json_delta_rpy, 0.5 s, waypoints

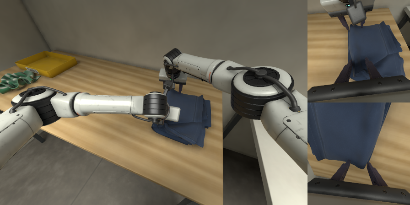R 707 -50 872, 39 -11 -91, 19 98 -3, 67. L 512 -10 875, 56 -14 -82, -20 -98 3, 49. Base. Head 6 45. Camera 151 8 1316, 71 7 -70, 10 -100 0

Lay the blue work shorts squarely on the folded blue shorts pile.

{"right": {"position": {"x": 0.8, "y": 3.7, "z": 4.9}, "rotation": {"roll": 0.5, "pitch": 0.0, "yaw": 0.1}, "grip": 0.79}, "left": {"position": {"x": 0.1, "y": 4.0, "z": 5.4}, "rotation": {"roll": 1.1, "pitch": -0.4, "yaw": -0.1}, "grip": 0.79}, "base": {"forward": 0.0, "left": -0.1, "turn_left": 0.0}}
